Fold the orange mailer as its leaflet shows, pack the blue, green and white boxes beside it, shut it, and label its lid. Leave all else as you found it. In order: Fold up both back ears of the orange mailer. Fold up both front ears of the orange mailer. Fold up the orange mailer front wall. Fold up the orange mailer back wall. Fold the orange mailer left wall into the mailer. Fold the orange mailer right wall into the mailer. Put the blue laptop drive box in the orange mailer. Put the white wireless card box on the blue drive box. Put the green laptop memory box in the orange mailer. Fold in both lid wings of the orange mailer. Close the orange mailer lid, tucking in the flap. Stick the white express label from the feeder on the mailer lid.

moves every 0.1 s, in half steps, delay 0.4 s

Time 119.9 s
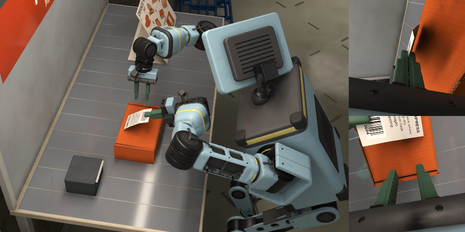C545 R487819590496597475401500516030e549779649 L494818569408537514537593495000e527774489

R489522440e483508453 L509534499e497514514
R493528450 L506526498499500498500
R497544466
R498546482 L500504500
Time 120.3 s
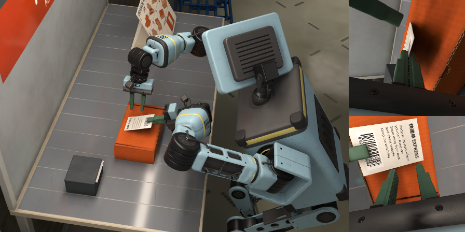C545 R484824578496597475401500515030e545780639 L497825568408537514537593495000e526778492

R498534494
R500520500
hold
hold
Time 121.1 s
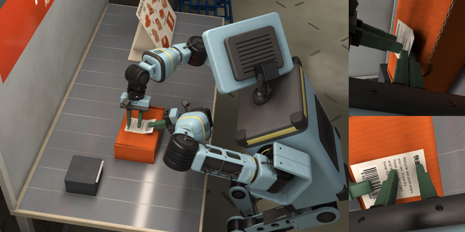C545 R483833569496597474401500516030e543785634 L498830568409538514537593494001e525780492

R500504500 L521474442e508474444
R509492499 L488472410e516472398
R542492494 L473470395e526478377
R568498490 L476472403e532486380
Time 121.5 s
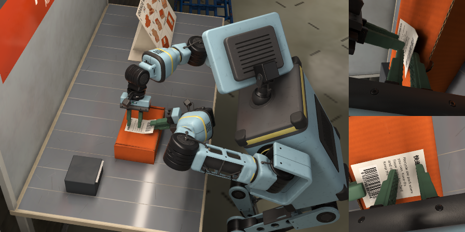C545 R483833568496597474401500516030e543785634 L503827566408537514537593494012e525778491

R552514494 L487482441
R518522498 L495494482
R501516502
R501510502
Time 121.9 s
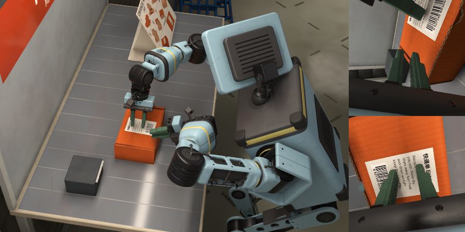C545 R491832567496597474401500516030e545783639 L499821545408538514537593494012e531773467

R501490502e501486494
R501468502
R500468500 L500500500
R500486500
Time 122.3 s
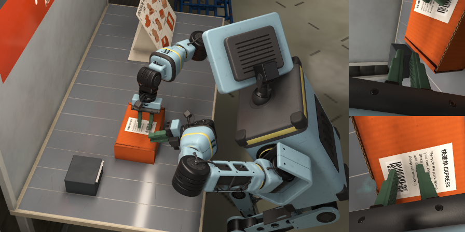C545 R493833567495596474401499516030e545783641 L499820543408538514537593494012e532773464

hold
hold
R510484544500500500540 L473484475500500500540
R520466588500500500540 L445466450500500500540e530512422
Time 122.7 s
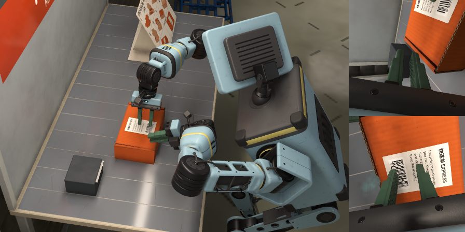C545 R493829567496597474401500516030e546780640 L498820543408537514537593494012e532773464

R524458607500500500540 L437460441500500500540e535524412
R524460604500500500528 L438462440500500500540e538516424
R523462603 L437462441499500503537e536516435
R526460603 L442464445e529526447
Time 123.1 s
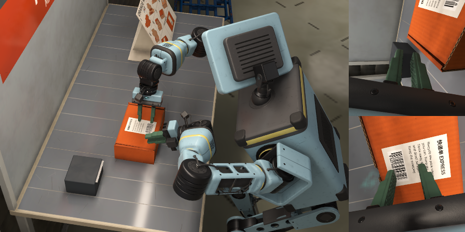C545 R496824579495597474401500516059e549779648 L491815536408538514537593494036e535774456

R526460603 L464478464
R521464596e546494551
R513478559
R503492519
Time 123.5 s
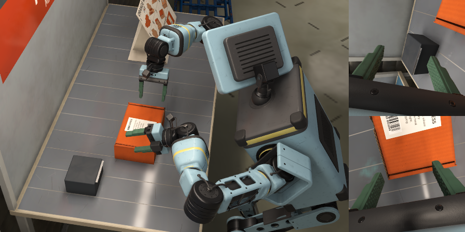C545 R500816599495597474401499516080e559777664 L479808525408537514537593494081e542779441

L499502498
R499502498
hold
hold
